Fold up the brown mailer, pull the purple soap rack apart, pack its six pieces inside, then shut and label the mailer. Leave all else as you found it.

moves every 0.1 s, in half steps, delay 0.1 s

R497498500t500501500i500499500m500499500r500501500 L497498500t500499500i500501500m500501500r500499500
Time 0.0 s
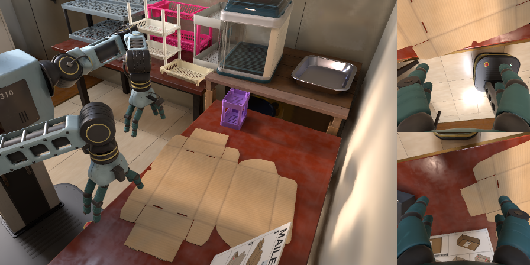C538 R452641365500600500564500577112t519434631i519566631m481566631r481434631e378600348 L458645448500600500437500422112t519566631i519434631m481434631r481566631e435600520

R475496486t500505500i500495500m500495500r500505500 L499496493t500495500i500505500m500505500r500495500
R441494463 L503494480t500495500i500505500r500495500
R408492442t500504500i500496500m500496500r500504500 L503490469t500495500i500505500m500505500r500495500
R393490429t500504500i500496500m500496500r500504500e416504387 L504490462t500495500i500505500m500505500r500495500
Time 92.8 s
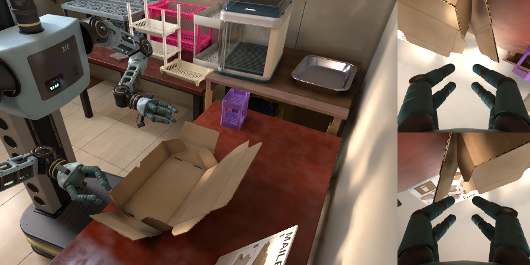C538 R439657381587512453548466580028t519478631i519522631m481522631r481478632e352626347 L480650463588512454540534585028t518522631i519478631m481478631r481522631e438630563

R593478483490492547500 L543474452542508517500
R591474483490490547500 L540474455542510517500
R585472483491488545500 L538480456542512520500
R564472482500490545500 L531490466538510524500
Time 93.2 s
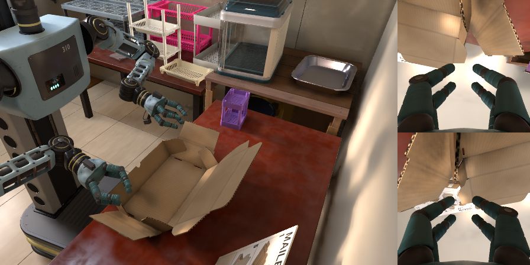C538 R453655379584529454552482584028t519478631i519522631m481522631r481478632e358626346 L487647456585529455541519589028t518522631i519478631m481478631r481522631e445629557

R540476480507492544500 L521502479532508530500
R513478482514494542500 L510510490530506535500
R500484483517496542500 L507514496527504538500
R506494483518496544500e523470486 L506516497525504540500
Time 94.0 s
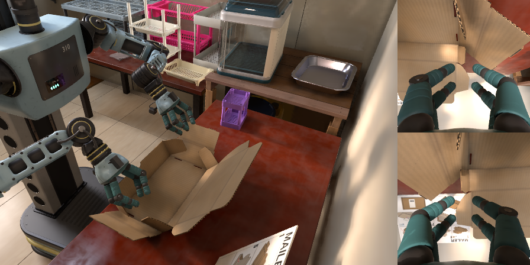C538 R465652372559574468550498587028t519478631i519522631m481522631r481478632e373619344 L492651451559574468545503589028t518522631i519478631m481478631r481522631e458624542

R544518482520494540500 L506518497524504541500
R531512486514496528500 L506518497524504541500
L506516497524504538500
L503510497515504527500
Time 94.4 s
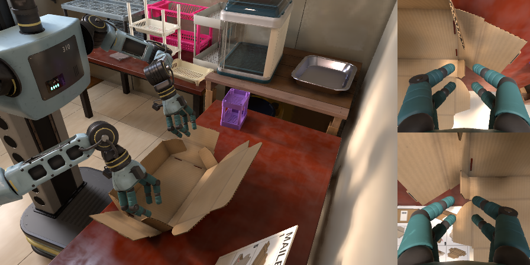C538 R471656369542588477547500588028t519478631i519522631m481522631r481478632e381620346 L493655450539590479546501589028t518522631i519478631m481478631r481522631e462623535

L500504500508502514500
R499498501500500500500
hold
hold
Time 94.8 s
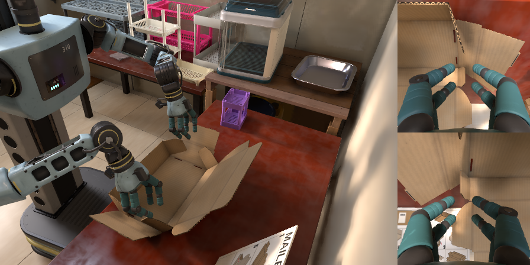C538 R471656369541588478547500588028t519478631i519522631m481522631r481478632e382620346 L493656450530594484547500588028t518522631i519478631m481478631r481522631e463622532

hold
hold
hold
R497498503
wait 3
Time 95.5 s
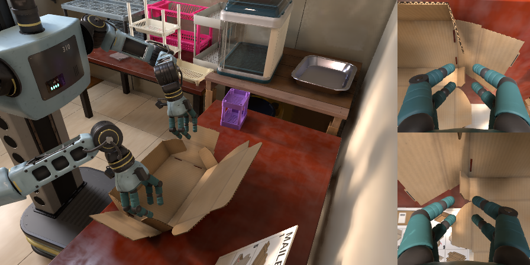C538 R471656369541588478547500588028t519478631i519522631m481522631r481478632e382620346 L493656450530594484547500588028t518522631i519478631m481478631r481522631e463622532

R506516494 L500498500
R514536489
R521550485
R523550483 L499498501
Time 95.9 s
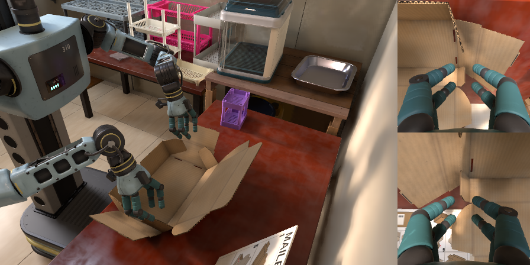C538 R473660367541588478547500588028t519478631i519522631m481522631r481478632e382621347 L494656450530594484547500588028t518522631i519478631m481478631r481522631e463622532

R514536489
hold
hold
Rt500505500i500495500m500494500r500506500
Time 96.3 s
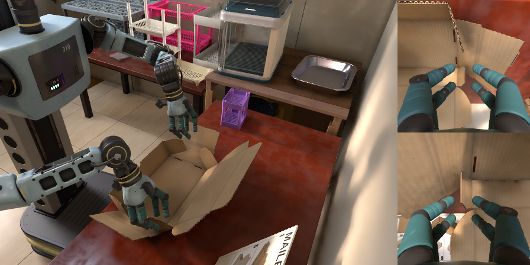C538 R475665366541588478547500588028t519478631i519522631m481522631r481478632e383623347 L493656450530594484547500588028t518522631i519478631m481478631r481522631e463622532

hold
Rt500505500i500495500r500506500
Rt500505500i500495500m500494500r500506500
Rt500505500i500495500m500494500r500506500
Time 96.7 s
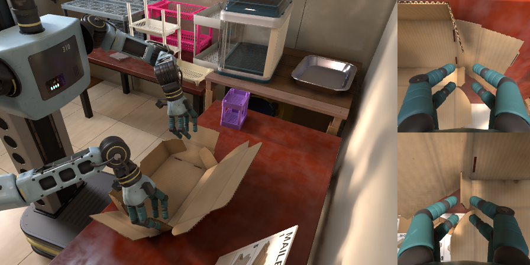C538 R475665366541588478547500588016t519484631i519516631m481516631r481484632e382623347 L493656450530594484547500588028t518522631i519478631m481478631r481522631e463622532

Rt500505500i500495500m500494500r500506500
Rt500505500i500495500m500494500r500506500
Rt500505500i500495500m500494500r500506500
Rt500505500i500495500m500494500r500506500
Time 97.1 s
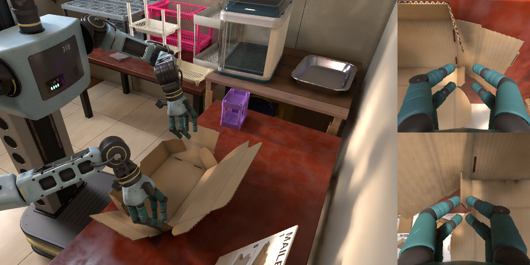C538 R475665366541588478547500588006t519489631i519511631m481510631r481491632e382623347 L493656450530594484547500588028t518522631i519478631m481478631r481522631e463622532

Rt500505500i500495500
Rt500505498i500492497m500491496r500509496
Rt500516490i500474484m500474483r500526483
R500500500t500526482i500461469m500462468r500539467
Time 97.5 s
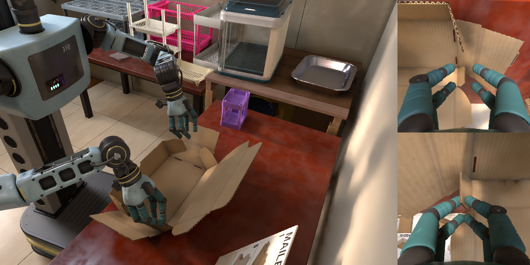C538 R475665366541588478547500588000t519493631i519508631m481506631r481494632e382623347 L493656450530594484547500588028t518522631i519478631m481478631r481522631e463622532

Rt500528480i500459464m500460463r500541462
hold
Ri500460465m500460464
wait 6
R497500503
R493502513
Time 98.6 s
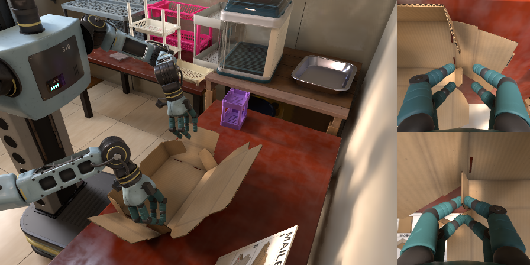C538 R475665366541588478547500588000t519494630i519507630m481504630r481495631e382623347 L493656450530594484547500588028t518522631i519478631m481478631r481522631e463622532

R486504525
R483508534
R480510537
R480514534
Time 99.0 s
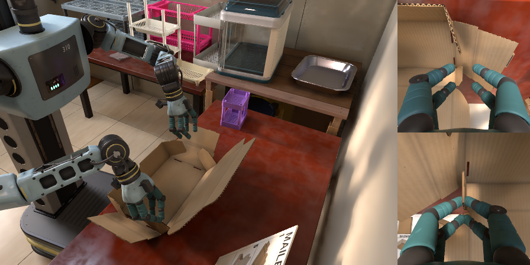C538 R474666369542588478547500588000t519495629i519507630m481504630r481495631e382623348 L493656450530594484547500588028t518522631i519478631m481478631r481522631e463622532

R477518528
R476524524
R476528521
R476530518
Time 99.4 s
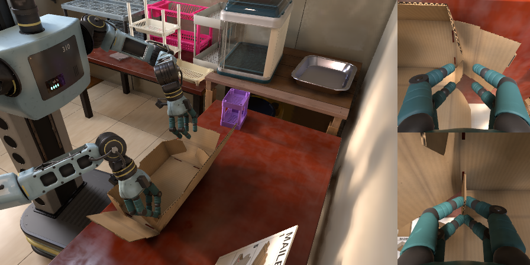C538 R470668374542588478548500588000t519495629i519507630m481504630r481495631e381625348 L493656450530594484547500588028t518522631i519478631m481478631r481522631e463622532

R479532518t500525483i500460464
R483530514t500526482r500540464
hold
hold
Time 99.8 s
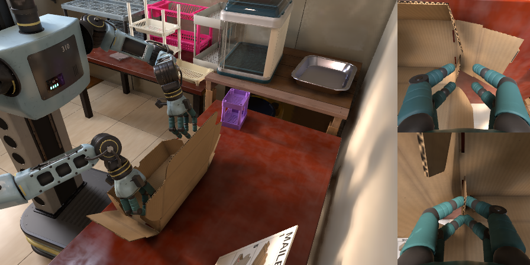C538 R467670376544586476548500588000t519495629i519507631m481505630r481496629e379626348 L493656450530594484547500588028t518522631i519478631m481478631r481522631e463622532

hold
Ri500459464r500539467
hold
L501510499501500504500
L504526496507500513500
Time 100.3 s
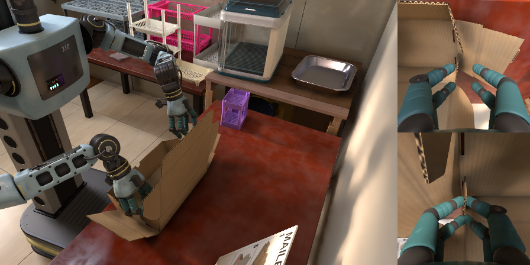C538 R467670376545586475549500587000t519496629i519508631m481505630r481496628e379626348 L493656450530594484547500588028t518522631i519478631m481478631r481522631e463622532

L504540493511502520500
L506548492514502526500
L506550492514502526500
L506552492514502526500
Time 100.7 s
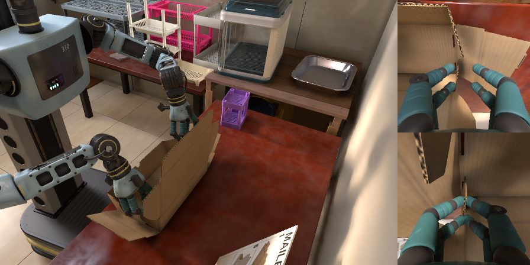C538 R467670376545586475549500587000t519496629i519508631m481505630r481496628e379626348 L494663449519598490548500588028t518522631i519478631m481478631r481522631e463623526

L506552492514502526500
L506552492514502526500
L504542493511502520500t500496500i500504500m500505500r500495500
L501526493507500513500
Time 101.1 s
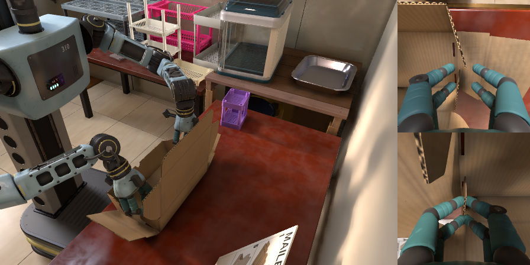C538 R467670376545586475549500587000t519496629i519508631m481505630r481496628e379626348 L494670448506600497549500587028t518522631i519478631m481478631r481522631e464624521

L499510493t500496500i500504500m500505500r500495500
L497502492t500496500i500504500m500505500r500495500
L499500493t500496500i500504500m500505500r500495500
L499498493t500496500i500504500m500505500r500495500
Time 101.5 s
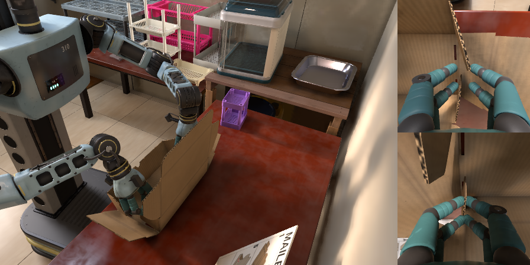C538 R467670376545586475549500587000t519496629i519508631m481505630r481496628e379626348 L494674447500600500549500587017t518516631i519483631m481484631r481516631e464624516

L499498493t500496500i500504500m500505500r500495500
L497498492t500496500i500504500m500505500r500495500
L497500492t500496500i500504500m500505500r500495500
L496500493t500496500i500504500m500505500r500495500
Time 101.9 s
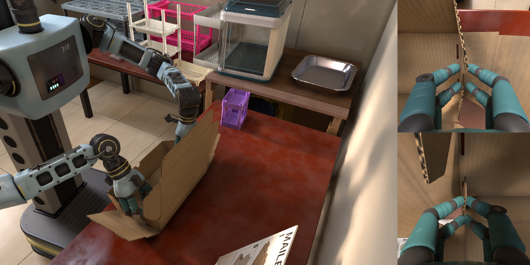C538 R467670376545586475549500587000t519496629i519508631m481505630r481496628e379626348 L494673446500600500549500587009t518512631i519487631m481489631r481510631e464624516

L500504492t500496500i500504500m500505500r500495500
L503512489t500495500i500504500m500500499r500500499
L507522487t500497500i500504500m500500499r500501499
L509526486t500498499i500503499m500506498r500494498
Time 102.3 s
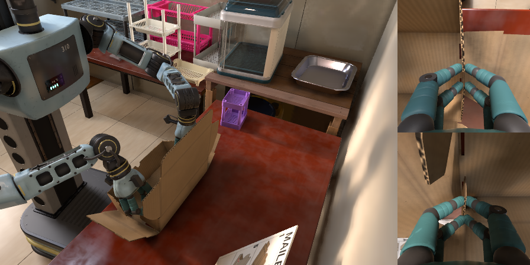C538 R467670376545586475549500587000t519496629i519508631m481505630r481496628e379626348 L494674444500600500549500587000t518507631i519491631m481492631r481509632e463624513

L507528487t500495497i500509496m500512496r500487495
L506528489t500492495i500514493m500516493r500483492
L504528490t500492496
L506532492r500484493
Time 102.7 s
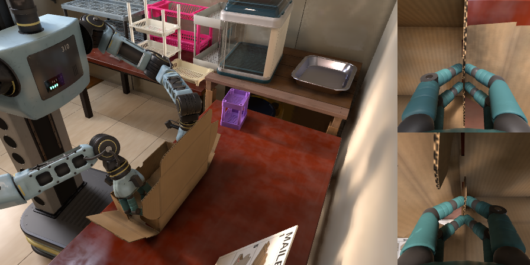C538 R467670376545586475549500587000t519496629i519508631m481505630r481496628e379626348 L495678442500600500549500587000t518507630i519492631m481493631r481507631e463625511

L506530494
hold
L503516500r500485493
hold
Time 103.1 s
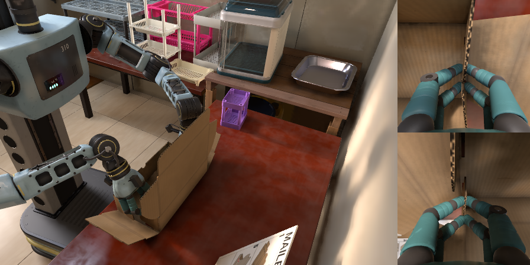C538 R466671376545586475549500587000t519496629i519508631m481505631r481497628e378626348 L495681440500600500549500587000t518507630i519493630m481494631r481507631e462626509

hold
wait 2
Lt500485492i500524486m500526485r500474485
L501512501501500499500t500476484i500536472m500538470r500462470
L500512500507502490500t500472481i500540466m500542464r500458464
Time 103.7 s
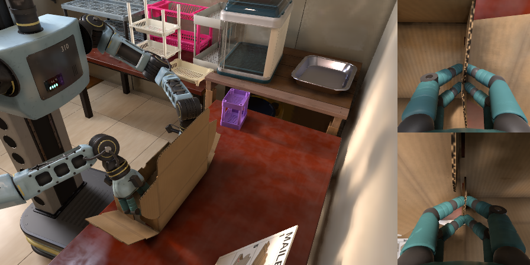C538 R466671376545586475549500587000t519496629i519508631m481505631r481497628e378626348 L495681440501600500549500587000t518506630i519493630m481494631r481507631e462626510

L499512499513502479500
L497512497518502470500i500539465
L497512497520502469500m500541464
L499512499516502476500i500539466
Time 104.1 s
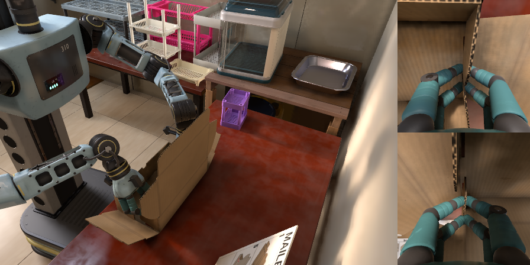C538 R466671376545586475549500587000t519496629i519508631m481505631r481497628e378626348 L495681440513599507549488586000t518506629i519494630m481495630r481507631e462626508

hold
hold
hold
hold
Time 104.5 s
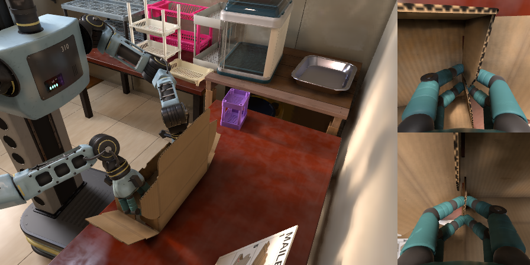C538 R466671376544586476549500587000t519496629i519508631m481505631r481497628e378626348 L495681440521597511548480585000t518506630i519494629m481495630r481507631e462626507

R503502500500500500500
hold
hold
R501502501 Lt501472481m500539466r500457463
